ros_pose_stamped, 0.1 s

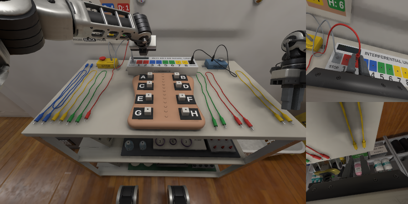R 373 -468 63, -64 1 -77, -1 -100 0, 20. L 700 42 118, 77 1 -64, 1 -100 -1, 10. Base. Head 0 46. Camera 121 0 345, 70 0 -72, 0 -100 0
right_pose: {position: {x: 0.3730, y: -0.4680, z: 0.0632}, orientation: {x: -0.940, y: 0.005, z: 0.340, w: 0.004}}
right_gripper: {position: 0.0198}
left_pose: {position: {x: 0.7003, y: 0.0424, z: 0.1179}, orientation: {x: -0.906, y: -0.004, z: -0.424, w: 0.005}}
left_gripper: {position: 0.0103}
base: {forward: 0.0000, left: 0.0000, turn_left: 0.000}
head: {pan: -0.001, tilt: 0.801}

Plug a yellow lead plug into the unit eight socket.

right_pose: {position: {x: 0.3723, y: -0.4676, z: 0.0562}, orientation: {x: -0.940, y: 0.004, z: 0.342, w: 0.003}}
left_pose: {position: {x: 0.7007, y: 0.0420, z: 0.1097}, orientation: {x: -0.906, y: -0.004, z: -0.423, w: 0.005}}
left_gripper: {position: 0.0000}
